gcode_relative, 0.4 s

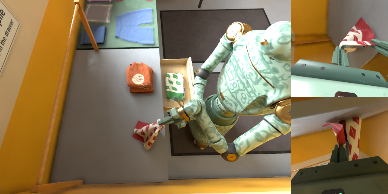R 568 75 889, 99 2 -15, -2 100 0, 3. L 602 99 1004, 85 6 -53, -53 12 -84, 4. Base. Camera 737 320 1896, -9 -40 -91, -97 24 -1

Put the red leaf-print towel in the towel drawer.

T1 G91 G1 X4.8 Y3.4 Z-4.1 A0.2 B-0.1 C-1.3 S28.2
T2 G91 G1 X0.0 Y0.0 Z0.0 A0.0 B0.0 C0.0 S0.0
